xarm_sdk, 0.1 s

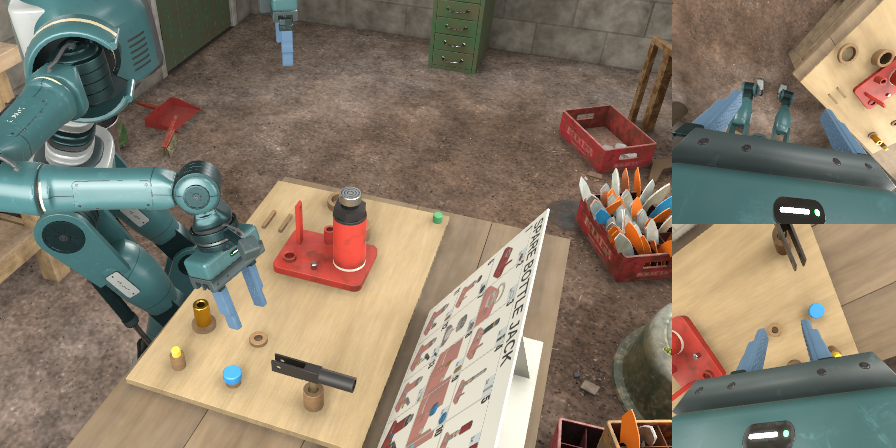R 286 -608 111, 22 -21 -95, -69 -72 0, 47. L 413 -54 287, 0 0 -100, 0 -100 0, 110. Base. Camera 296 -1338 828, 14 78 -61, 99 -17 0
right.set_servo_cartesian([285.8, -607.9, 111.1, -180.0, -17.8, -43.9])
right.set_gripper_position(367)
left.set_servo_cartesian([412.9, -54.0, 286.5, 180.0, 0.0, 0.0])
left.set_gripper_position(850)
base.move(0.0, 0.0, 0.0)

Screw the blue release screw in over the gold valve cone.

right.set_servo_cartesian([262.4, -643.2, 88.1, -180.0, -18.2, -44.0])
left.set_servo_cartesian([413.0, -54.1, 286.7, 180.0, 0.0, 0.0])
base.move(0.0, 0.1, 0.0)
